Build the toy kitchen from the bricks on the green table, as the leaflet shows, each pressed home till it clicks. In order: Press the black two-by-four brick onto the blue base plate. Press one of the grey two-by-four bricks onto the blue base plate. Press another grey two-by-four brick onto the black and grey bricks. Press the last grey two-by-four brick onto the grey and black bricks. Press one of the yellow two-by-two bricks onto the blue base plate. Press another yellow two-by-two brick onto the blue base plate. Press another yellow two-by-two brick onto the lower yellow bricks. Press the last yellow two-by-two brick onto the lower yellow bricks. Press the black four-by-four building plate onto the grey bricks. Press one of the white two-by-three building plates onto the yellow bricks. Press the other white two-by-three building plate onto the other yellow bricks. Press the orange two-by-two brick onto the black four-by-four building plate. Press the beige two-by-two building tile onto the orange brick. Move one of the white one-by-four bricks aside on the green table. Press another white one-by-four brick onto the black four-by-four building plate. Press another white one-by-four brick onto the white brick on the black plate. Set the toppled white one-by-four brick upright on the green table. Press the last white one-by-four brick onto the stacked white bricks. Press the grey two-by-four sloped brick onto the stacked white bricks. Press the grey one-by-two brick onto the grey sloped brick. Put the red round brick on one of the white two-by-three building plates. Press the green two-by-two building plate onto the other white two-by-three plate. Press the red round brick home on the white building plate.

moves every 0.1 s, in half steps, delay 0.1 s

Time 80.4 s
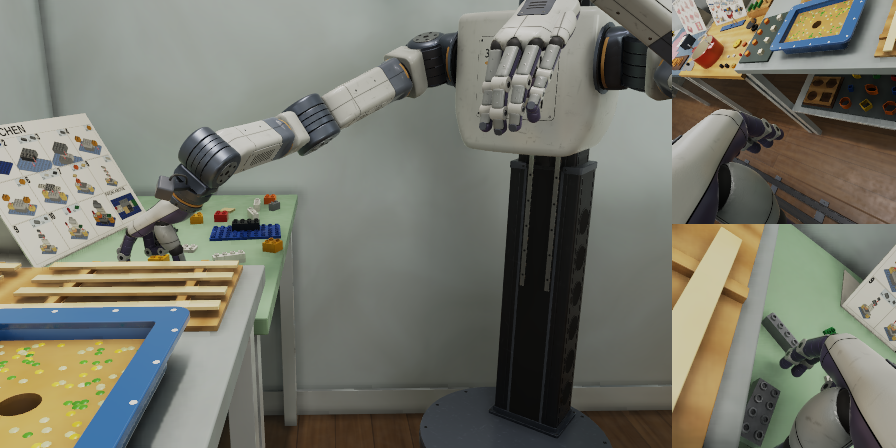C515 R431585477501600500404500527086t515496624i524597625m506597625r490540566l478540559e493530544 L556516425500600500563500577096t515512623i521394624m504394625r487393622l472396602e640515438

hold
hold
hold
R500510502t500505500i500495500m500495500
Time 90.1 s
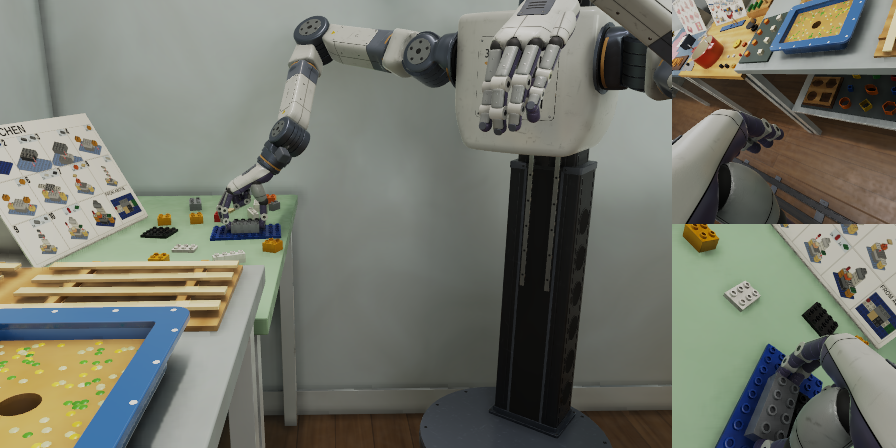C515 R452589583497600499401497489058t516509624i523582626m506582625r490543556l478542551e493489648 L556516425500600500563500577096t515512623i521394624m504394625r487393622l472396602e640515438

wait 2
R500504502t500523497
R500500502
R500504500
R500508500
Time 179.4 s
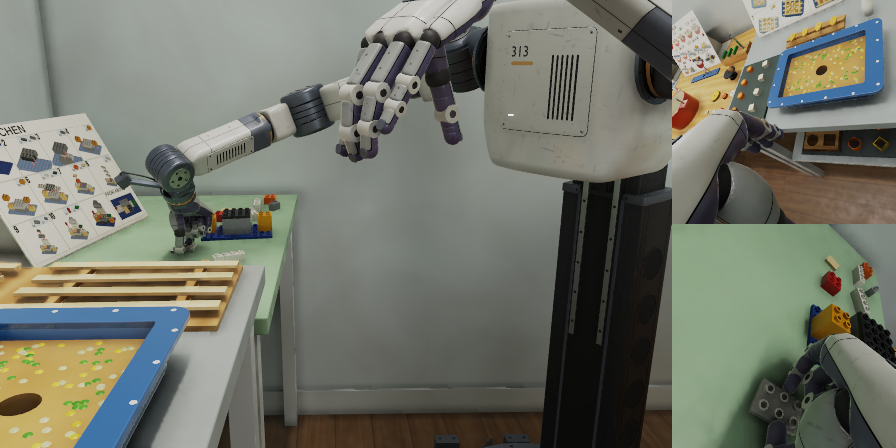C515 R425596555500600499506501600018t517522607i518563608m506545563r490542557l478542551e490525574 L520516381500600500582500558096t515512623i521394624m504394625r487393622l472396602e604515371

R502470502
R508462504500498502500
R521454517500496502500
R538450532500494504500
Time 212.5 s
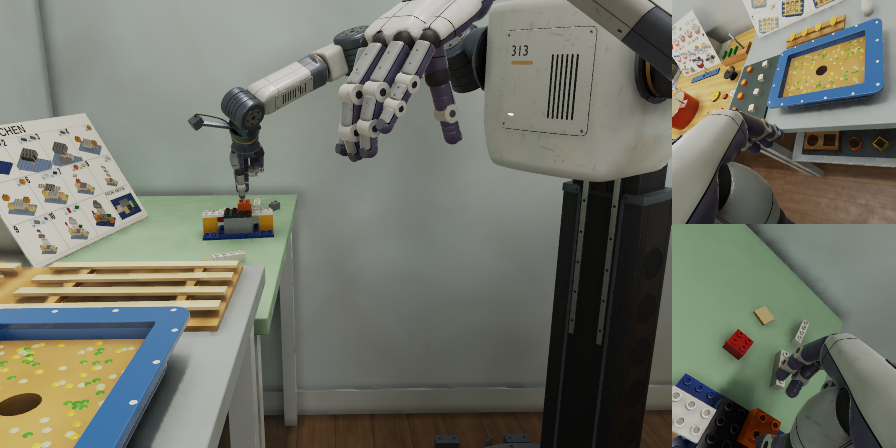C515 R449573597501600500486500599055t515502626i520594627m505550603r490540566l478540559e517495613 L520516381500600500582500558096t515512623i521394624m504394625r487393622l472396602e604514371

Ri496512497m501492475
Rm501499488
Rm500501494
Rm500501496
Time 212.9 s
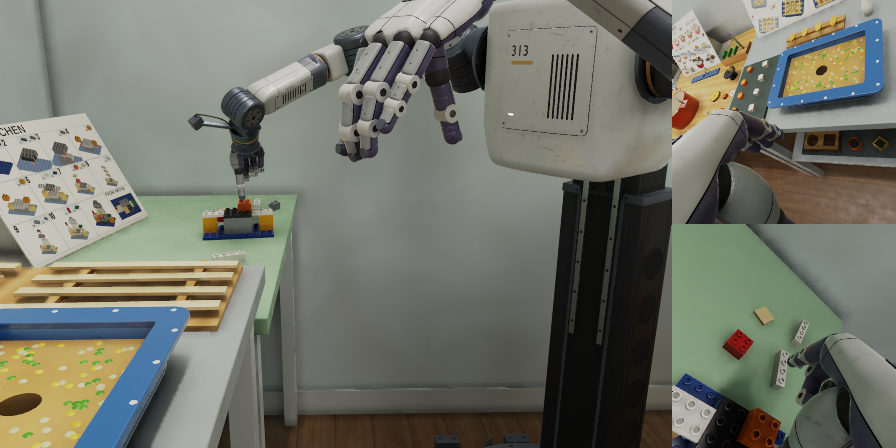C515 R449573597501600500486500599069t515488623i516603625m506543577r490540566l479540560e517495613 L520516381500600500582500558096t515512623i521394624m504394625r487393622l472396602e604514371

hold
hold
R497488510500502500500t500515501i499491500
R493476522500504500500t500517499i499488500
R481474545500508500500t500515496i500489499
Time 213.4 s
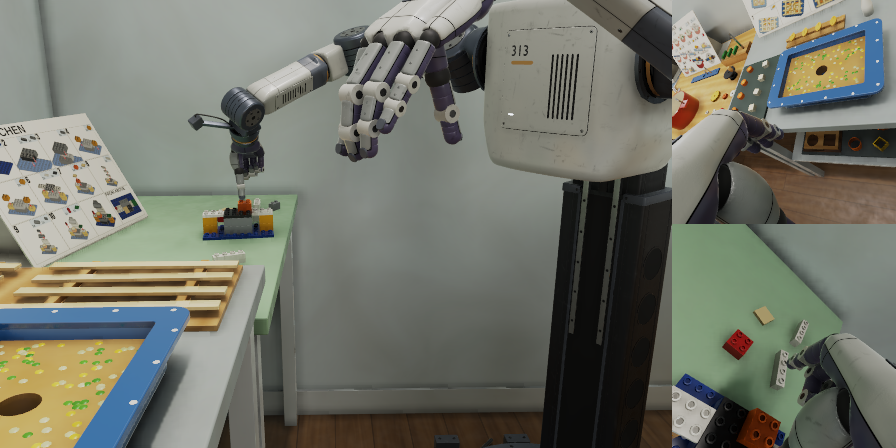C515 R448570599501600501487500599054t515500624i515593626m506544574r490540566l479540560e518494614 L520516381500600500582500558096t515512623i521394624m504394625r487393622l472396602e604514371

R474482564500512500500t500511489i500489488
R469496578500516500500t501511485i501488483
R467506584500520500500t500505491i501490485
R467516582500520500500t500506493i500497493
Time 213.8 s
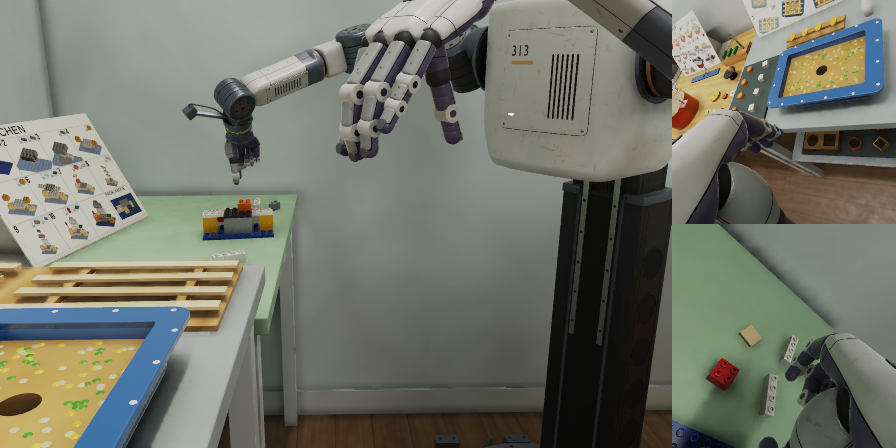C515 R443568611501600500496500600033t516513611i516579612m506544574r490540566l479540560e517495613 L520516381500600500582500558096t515512623i521394624m504394625r487393622l472396602e604515371

R467522580500522502500t500502499i500500501
R469532578502522502500t501510496i501494498m500500498r500500498l500500498
R471538576502522502500t500501500i500499499m500499500r499500500l500499500
R472548570502520500500t500505499i501494497m500500498r500500498l500500498
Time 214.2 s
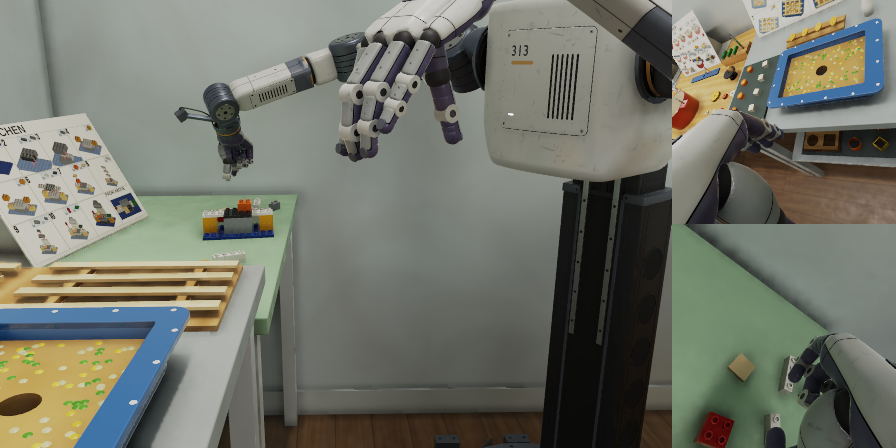C515 R437573627501600500511500599024t516520607i516574608m506544573r490540565l479540559e512502609 L520516381500600500582500558096t515512623i521394624m504394625r487393622l472396602e604515371

R474556562502518500500t500497499i500503500m500500501r500500501l500500501
R481564547502516502500t500498499
R488564533502512502500
R493554518502508502500
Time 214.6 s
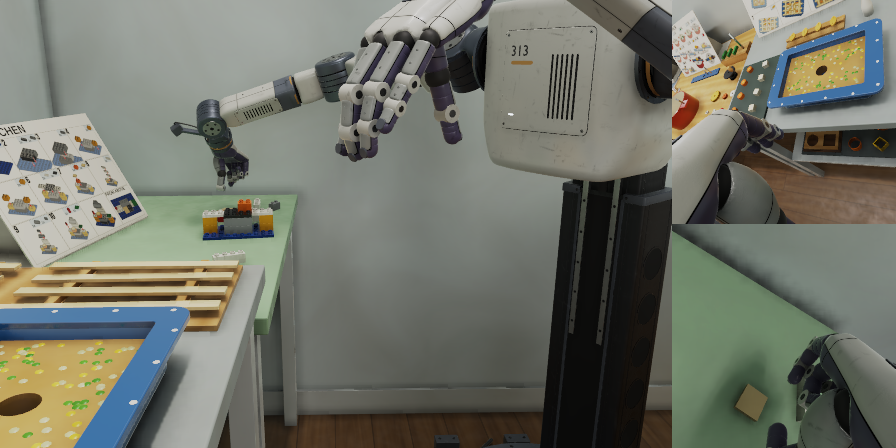C515 R432586639501600500524500597027t516518606i516576607m506544574r490540566l479539559e505513601 L520516381500600500582500558096t515512623i521394624m504394625r487393622l472396602e604515371

R496540506
R498522502502502500500
hold
hold
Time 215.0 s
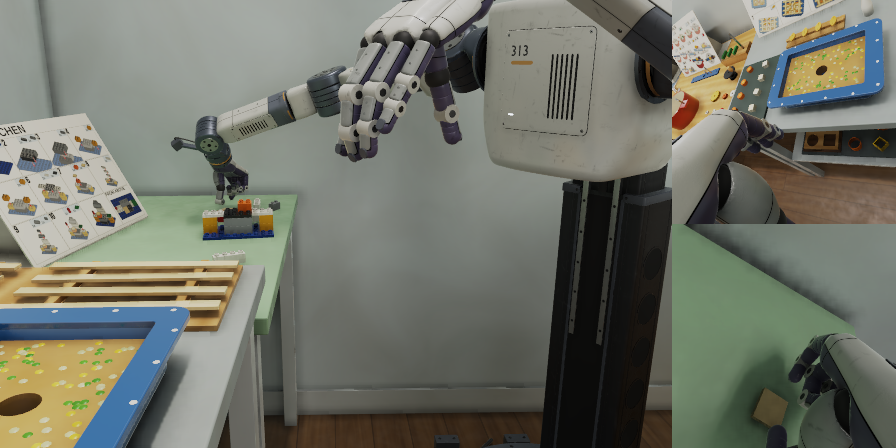C515 R431592640500600500526500597027t516518606i516577607m506544574r490540566l479539560e502518597 L520516381500600500582500558096t515512623i521394624m504394625r487393622l472396602e604514371

R500500500
hold
R500504500
R500512498
R500522498
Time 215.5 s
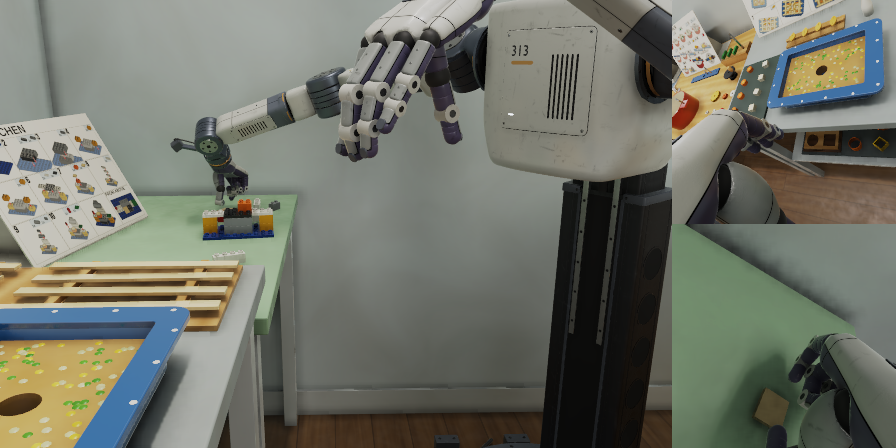C515 R431592640500600501526499597027t516518606i516577607m506544574r490540566l479539560e502518597 L520516381500600500582500558096t515512623i521394624m504394625r487393622l472396602e604514371

R498528498
R498526500
hold
hold
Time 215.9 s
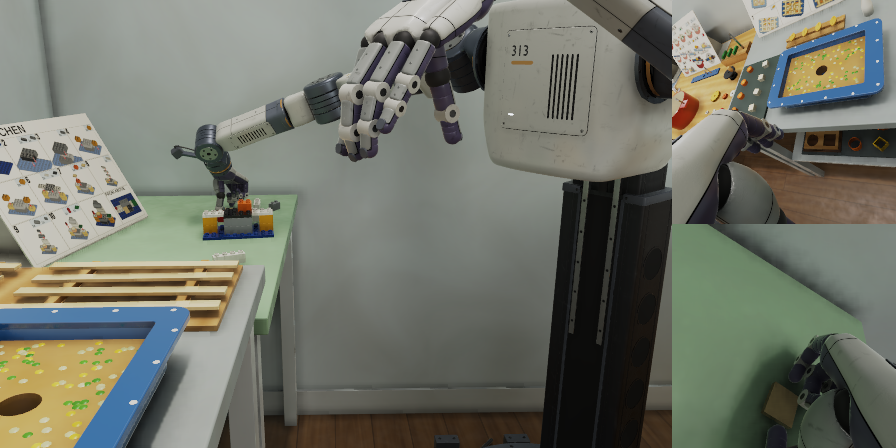C515 R431597640500600500526500597027t516518606i516577607m506544574r490540566l479539560e501521594 L520516381500600500582500558096t515512623i521394624m504394625r487393622l472396602e604515371

hold
Rt501505500i500495500
hold
Ri500495500
Ri500495500
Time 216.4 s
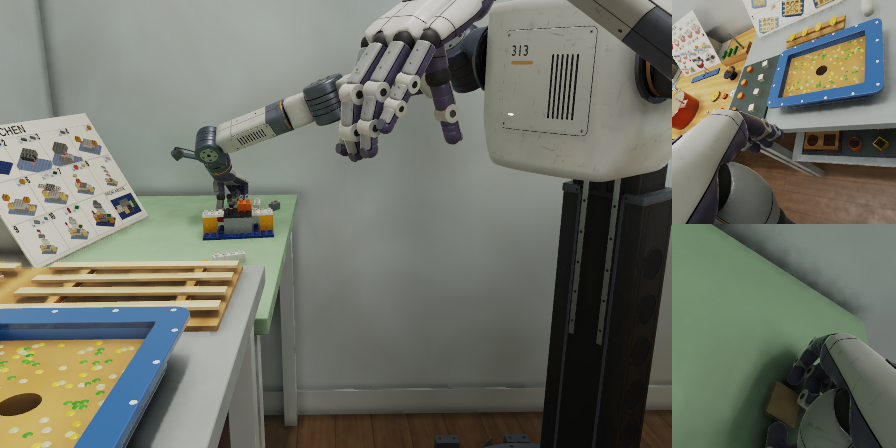C515 R431597640500600501526499597021t517522606i517572607m506544574r490540566l479539560e501521594 L520516381500600500582500558096t515512623i521394624m504394625r487393622l472396602e604515371

Ri501495500
Rt500501500i501495500
Rt500503500i500495500
Rt500504500i500496500
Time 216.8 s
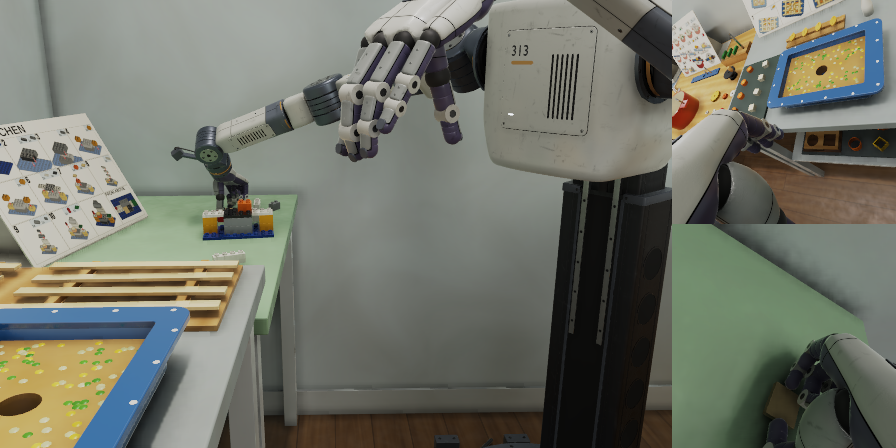C515 R431597640500600501526499597017t517523606i518567607m506544574r490540566l479539560e501521594 L520516381500600500582500558096t515512623i521394624m504394625r487393622l472396602e604514371

Rt500500499i500499500
Rt500502499i500497499m500500499r500500499l500500499
R500504500t500505498i501495497m500500497r500500497l500500497
Rl501500497
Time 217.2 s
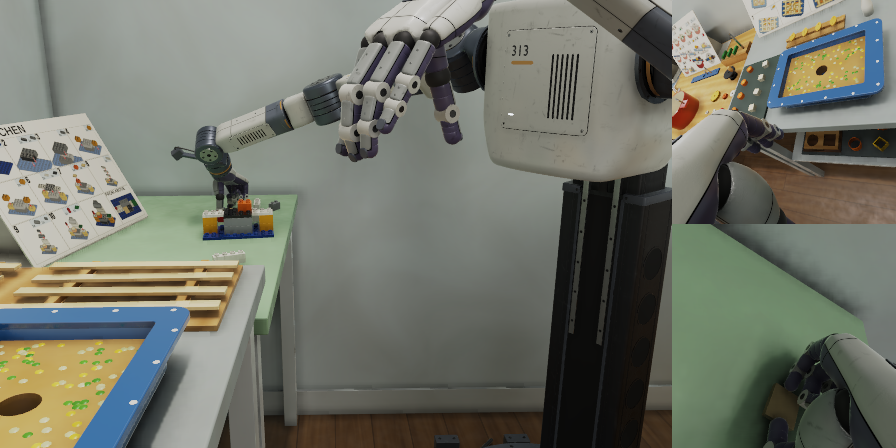C515 R431597640500600501526499597016t517524607i517567608m506544573r490540565l478539558e501521594 L520516381500600500582500558096t515512623i521394624m504394625r487393622l472396602e604514371

R500502500t500506498i501493497m500500497r500500497
R500502500i501493498m500500497r500500497l501501498
Rm500500497l500500498
Rt500505498m500500497r500500497l500500498
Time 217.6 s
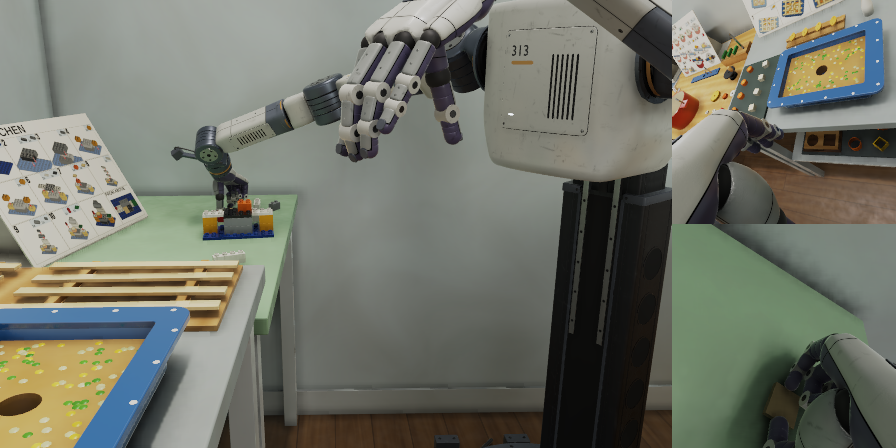C515 R431597640500600500526500597016t517525607i517567608m506544569r490540561l479540555e501521594 L520516381500600500582500558096t515512623i521394624m504394625r487393622l472396602e604515371

Rm500500497l500500498
Rm500500497r500501497l500501498
hold
Rm500500497l500501498
Rm500501498r500501498
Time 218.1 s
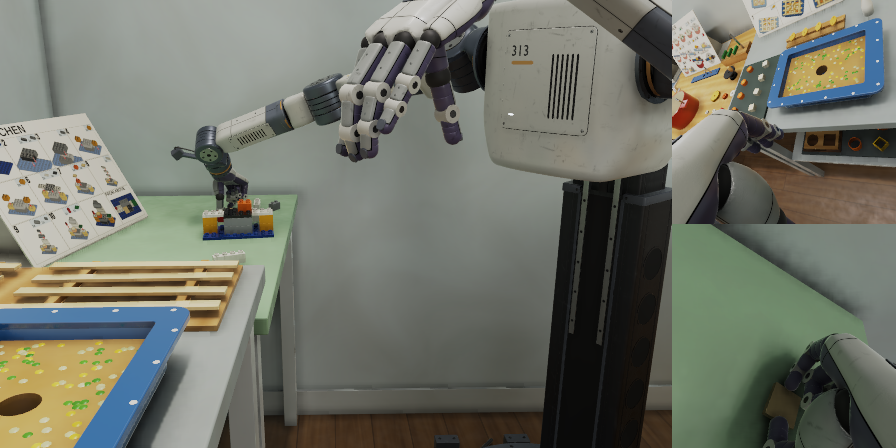C515 R431597640500600501526499597016t517525607i517567608m506544565r490541558l479541553e501521594 L520516381500600500582500558096t515512623i521394624m504394625r487393622l472396602e604515371

hold
hold
R500496500i501493497m500501499r499502499l500501499
R500490500
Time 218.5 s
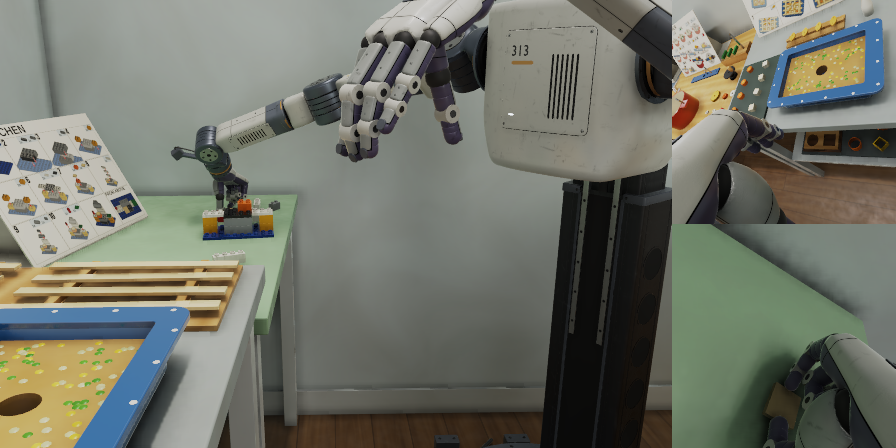C515 R431597640500600501526499597016t517525607i517567608m506545563r490542556l478541551e501521594 L520516381500600500582500558096t515512623i521394624m504394625r487393622l472396602e604515371

R500482500
R502476500
R502468498500498500500
R502460494500496502500
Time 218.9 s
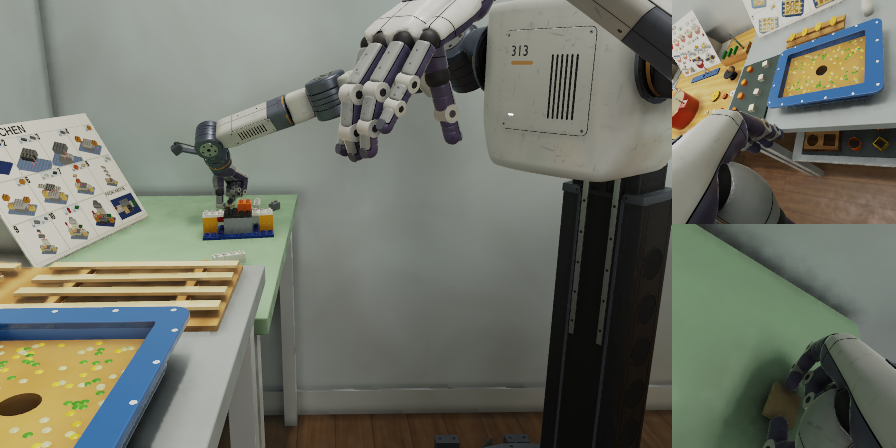C515 R431592640500600501525499597016t517525607i517567608m506546562r490543555l478542551e502518598 L520516381500600500582500558096t515512623i521394624m504394625r487393622l472396602e604514371

R507448478500492504500
R514436463500488504500
R526434438500482504500
R535440418500478506500
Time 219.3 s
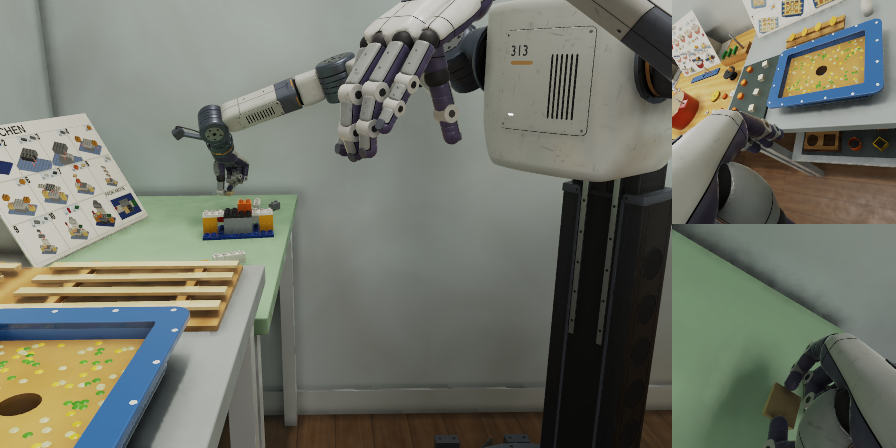C515 R434581633497600501518499598016t517525607i517567608m506546562r490543556l478542551e510506607 L520516381500600500582500558096t515512623i521394624m504394625r487393622l472396602e604514371

R540452404499476508500
R542462398499476508500
R543476394499476508500
R543486394500476506500
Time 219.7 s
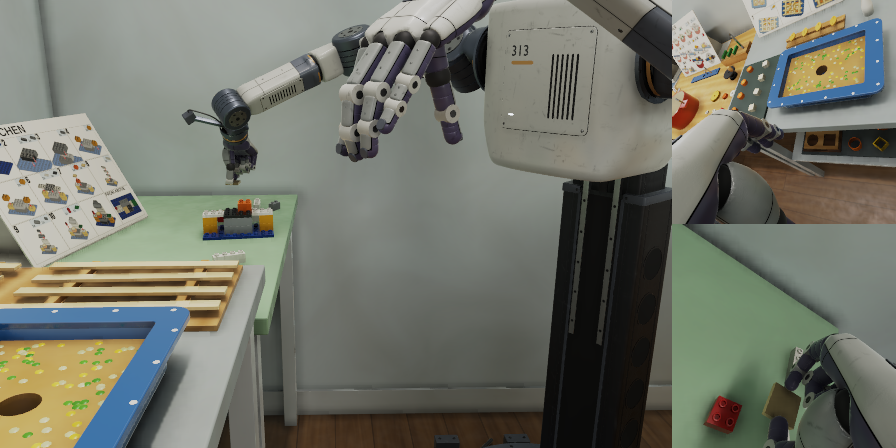C515 R443572610490600501499499600016t517525607i517567608m506546562r490543556l478542551e518492613 L520516381500600500582500558096t515512623i521394624m504394625r487393622l472396602e604514371

R543498396498478506500
R538508406498482504500
R526524430498486504500
R515532459
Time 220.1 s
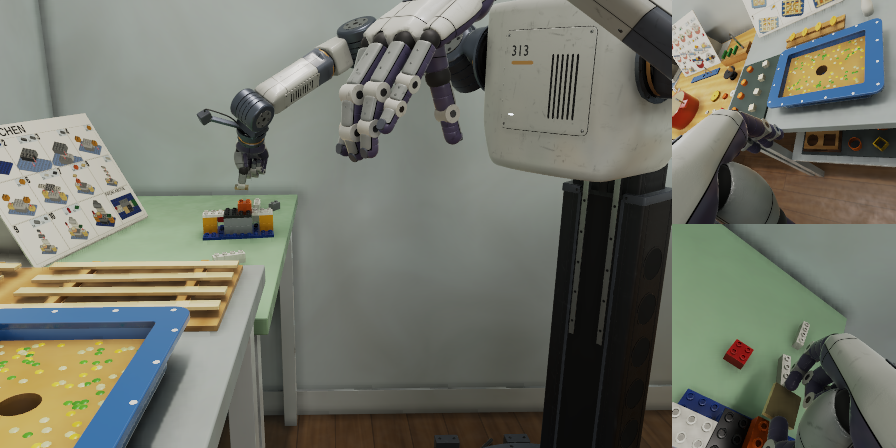C515 R450574595487599499488499599016t517525607i517567608m506546562r490543555l478542551e519491614 L520516381500600500582500558096t515512623i521394624m504394625r487393622l472396602e604514371

R507524482
R502510494
hold
R500500500
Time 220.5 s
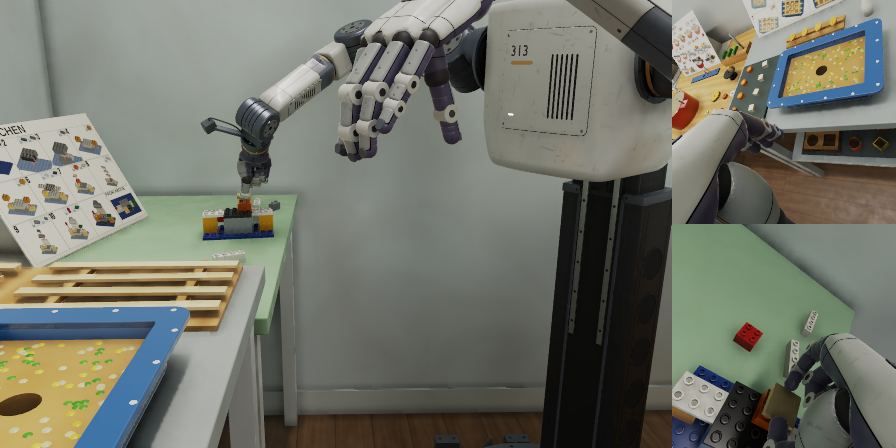C515 R451577592487599499487500599016t517525607i517567608m506546562r490543556l478542551e518492613 L520516381500600500582500558096t515512623i521394624m504394625r487393622l472396602e604514371

hold
R498500500500500494500
R500500500503500484500
R500502500503500482500
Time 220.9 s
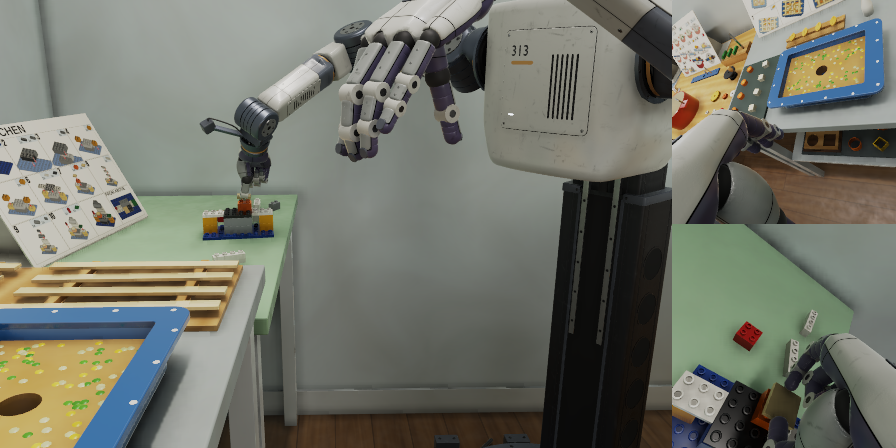C515 R451577593492600500487499599016t517525607i517567608m506546562r490543555l478542551e517493613 L520516381500600500582500558096t515512623i521394624m504394625r487393622l472396602e604514371

R500506498501500488500
R498506500500500496500
hold
hold
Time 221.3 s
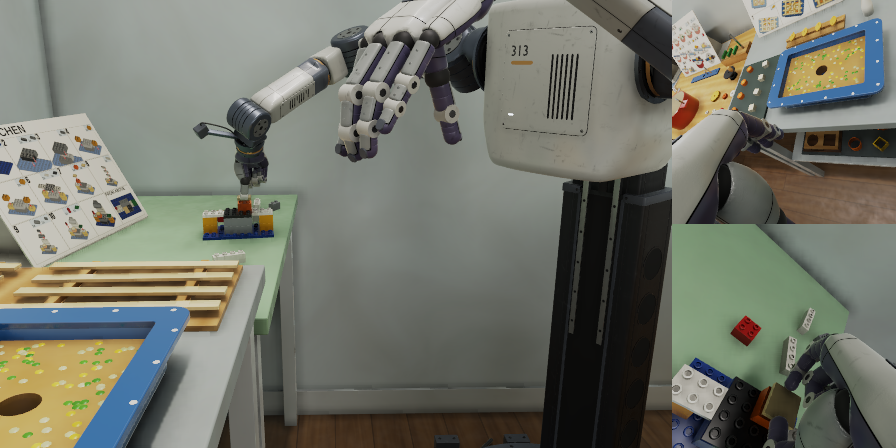C515 R451578593497600500487499599016t517525607i517567608m506546562r490543556l478542551e516495612 L520516381500600500582500558096t515512623i521394624m504394625r487393622l472396602e604514371

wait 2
R500502500
R500506500
R500508500
hold
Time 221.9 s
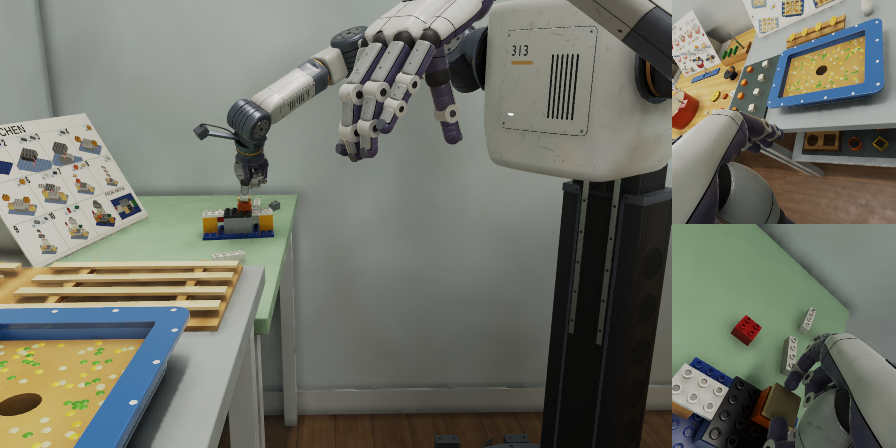C515 R451579592497600500487499599016t517525607i517567608m506546562r490543556l478542551e516496612 L520516381500600500582500558096t515512623i521394624m504394625r487393622l472396602e604514371

R500502500
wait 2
R500506500t499508497i502489495m500499501r500500501l501499501
R500510500t500511496i503486493
R500516500t500512495
R500518500498500498500
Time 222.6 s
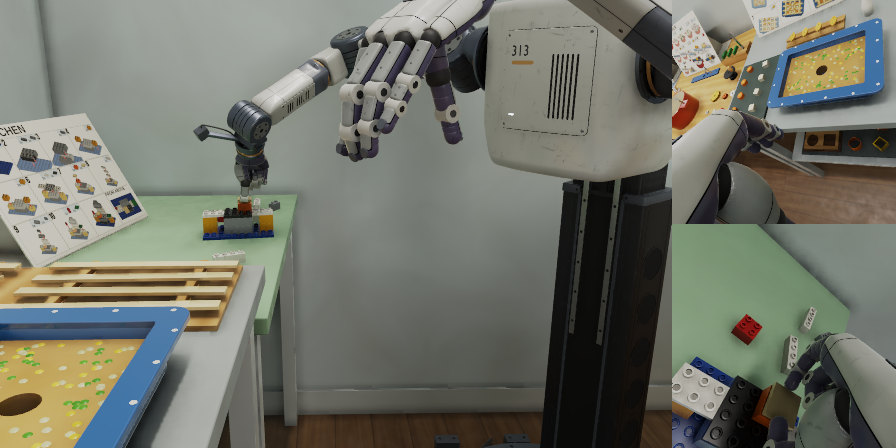C515 R451579593496600500487499599016t517525607i518567608m506545563r490543556l478541551e516496612 L520516381500600500582500558096t515512623i521394624m504394625r487393622l472396602e604514371

R500520500m500500499r500500499l500501499
R498518500
R500520500
R498520500
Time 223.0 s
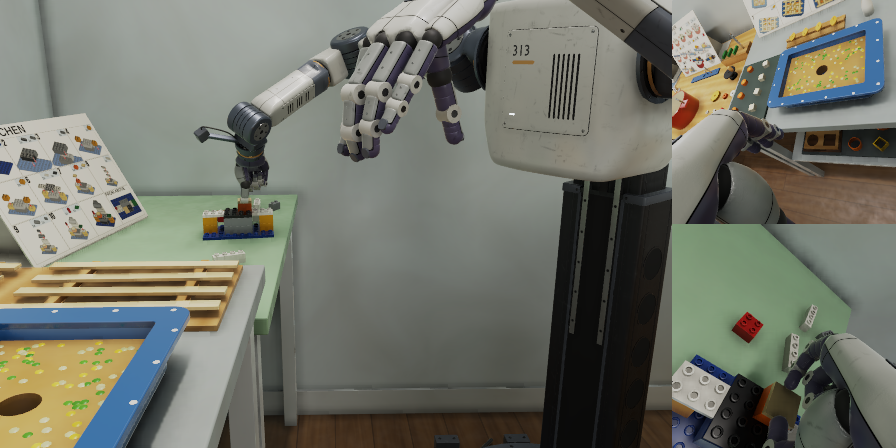C515 R451580592497600500488500599016t517525606i518567607m506545562r490543556l478542551e516496612 L520516381500600500582500558096t515512623i521394624m504394625r487393622l472396602e604515371

R498522500
hold
hold
hold
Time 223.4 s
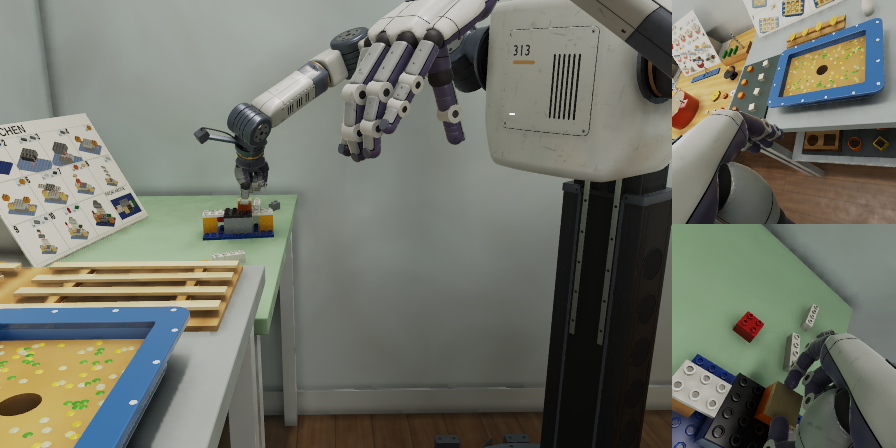C515 R451580592497600500487500599016t517525606i518568607m506545562r490543556l478542551e515497612 L520516381500600500582500558096t515512623i521394624m504394625r487393622l472396602e604515371

hold
R500502502t500509497i501489496
R500502500t500503499i500496499
Rt500499500i500501500
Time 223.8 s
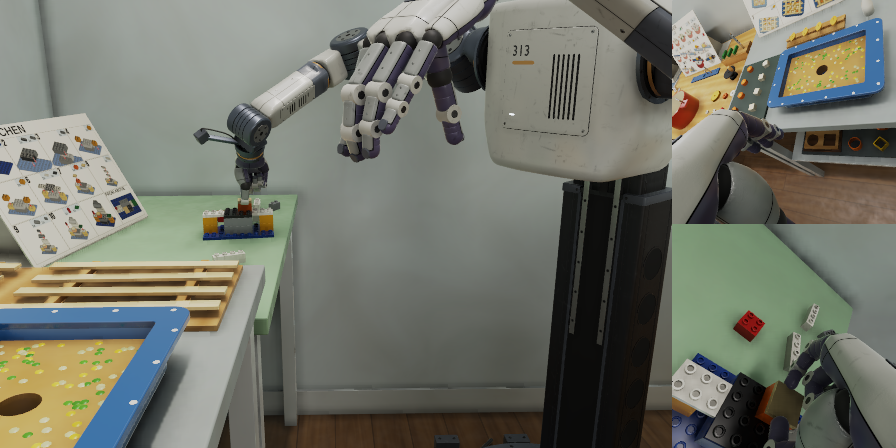C515 R451581592497600499487500599016t516525606i518567607m506545562r490543556l478542551e515496612 L520516381500600500582500558096t515512623i521394624m504394625r487393622l472396602e604515371

Rt500496501i500503500
R500502502t500494500i500505500
R500496502
R500482502t500498499m500499503r500499502l500499501
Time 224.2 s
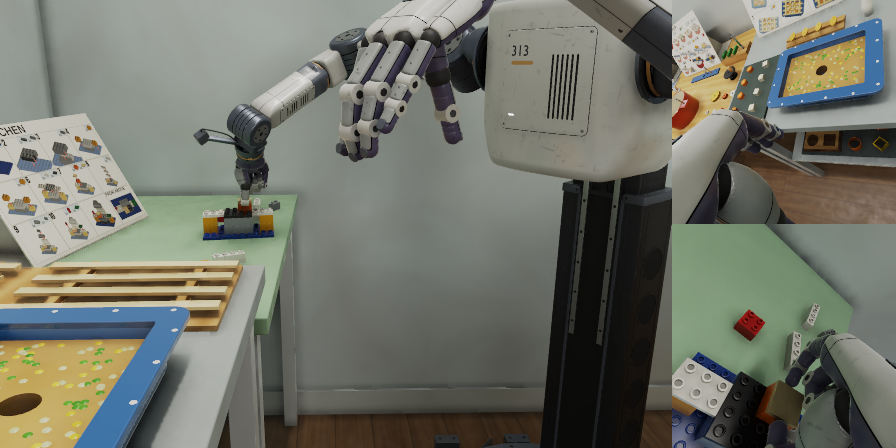C515 R451581593498600499487500599023t516520606i518572607m506545562r490543556l478542551e515496612 L520516381500600500582500558096t515512623i521394624m504394625r487393622l472396602e604514371

R500470500i499501500m500499506r500497503l501497503
R500474500i499501500r500498506l500498504
Rm500500506r500499504l501499506
Rm500500506l501499505
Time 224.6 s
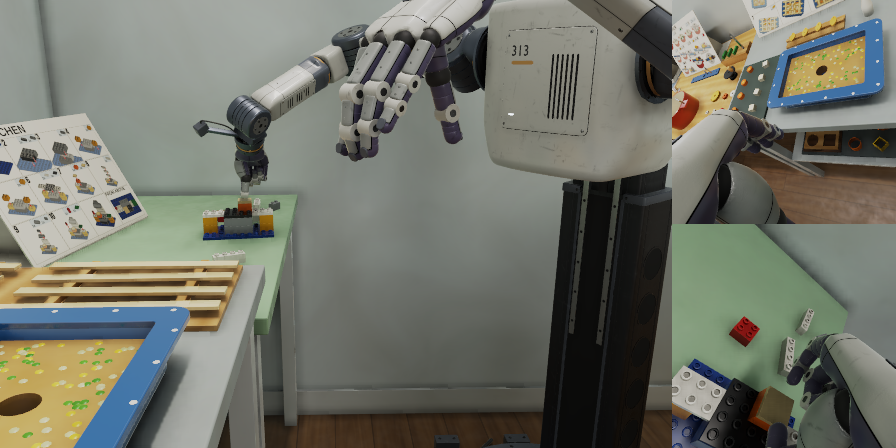C515 R451576593497600499487500599024t516520606i517573607m506543569r490540561l478540555e517495613 L520516381500600500582500558096t515512623i521394624m504394625r487393622l472396602e604514371

Rm500500505r500501504
Rl500500502
Rt500500502i499501503m500500502r500500502
Rt501496509i500508511m499501512r500500501
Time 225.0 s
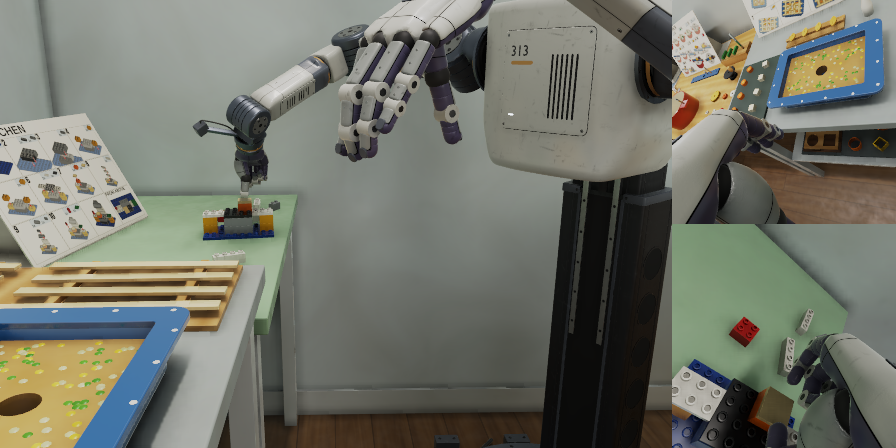C515 R451576593497600499487500599024t516520606i517574608m506543574r490541565l478539559e517495613 L520516381500600500582500558096t515512623i521394624m504394625r487393622l472396602e604514371

Rt503486516i501520517m499510532
Rt499475515i503527513m499539546r500500501
Rt499475508i506521505m501559537r500499501
Rt499483502i505507501m501544519
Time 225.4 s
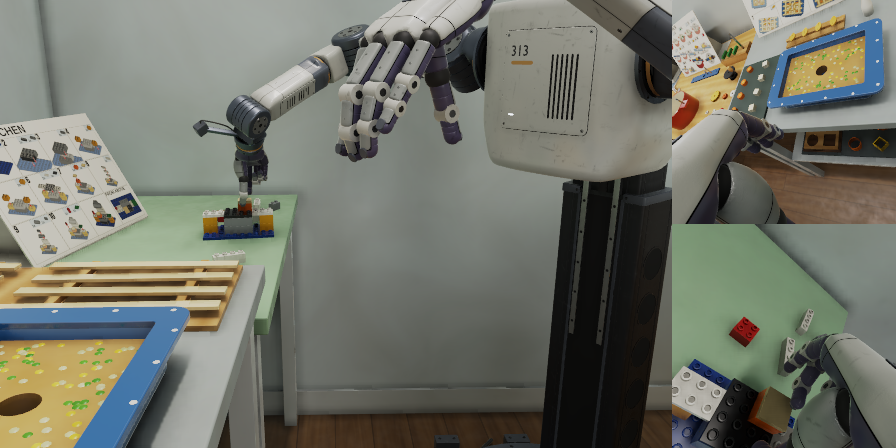C515 R451576593497600499487500599079t517496624i519603625m505578623r490541565l478539559e517495613 L520516381500600500582500558096t515512623i521394624m504394625r487393622l472396602e604514371

Rt499493499i504503499m501525502
Rt498497499m501511499
hold
Rm500504500
